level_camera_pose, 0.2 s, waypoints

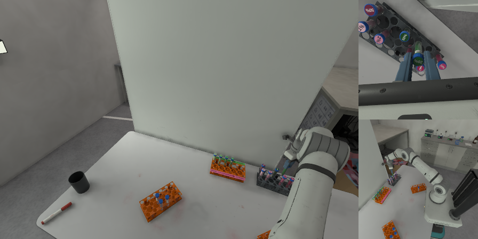R 621 721 568, 1 100 1, 94 -1 34, 19. Base. Camera 872, 0 57 82, 100 0 0
R655680392501600501594499534019 B500500500

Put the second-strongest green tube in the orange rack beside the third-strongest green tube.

R651668394501600501594499534014
